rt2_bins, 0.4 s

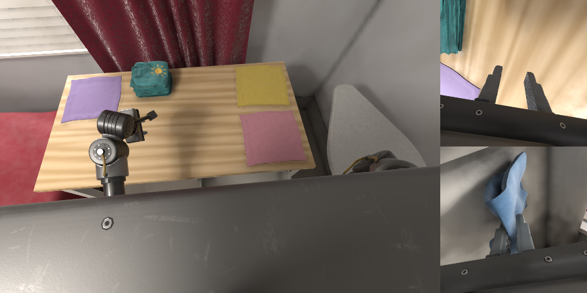R 206 -99 765, 26 53 -81, 0 84 55, 10. L 509 260 960, 47 0 -88, -88 -9 -46, 35. Base. Camera 109 -6 1616, 40 -4 -91, -9 -100 0

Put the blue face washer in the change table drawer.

0 128 104 119 130 128 128 242 128 128 128 128 128 128 173 128 128 128
